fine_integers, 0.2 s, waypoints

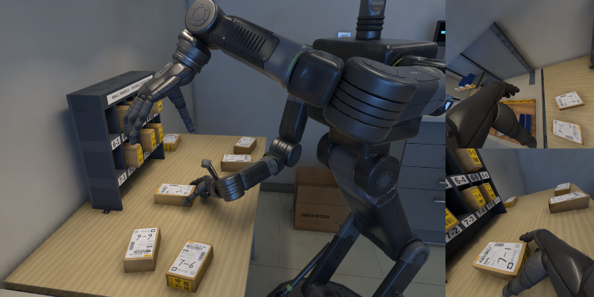R 452 -250 832, 71 -41 -57, -50 -87 0, 96, tips 16 -12 123, 24 106 124, 6 106 126, -10 41 66, -22 39 60. L 566 95 1202, 0 0 -100, -100 0 0, 96, tips 15 12 123, 21 -106 124, 4 -106 125, -13 -107 122, -28 -104 102. Base. Camera 641 686 1412, -30 -87 -40, -94 33 -3
45201,-25043,83220,25069,-6658,13038,9600,1563,-1239,12282,2353,10599,12421,598,10603,12569,-1022,4057,6632,-2168,3865,5977,56646,9483,120245,22206,-22212,-25,9600,1509,1197,12310,2110,-10564,12424,398,-10617,12530,-1254,-10692,12153,-2813,-10436,10223,0,0,0

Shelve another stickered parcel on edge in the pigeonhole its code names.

45326,-25088,83100,25043,-6645,13076,9600,1548,-1212,12289,2347,10603,12441,594,10616,12568,-1028,4063,6574,-2140,3861,5981,56630,9493,120260,22211,-22211,-35,9600,1504,1196,12310,2112,-10564,12424,398,-10617,12530,-1257,-10692,12154,-2815,-10436,10223,-1,19,1
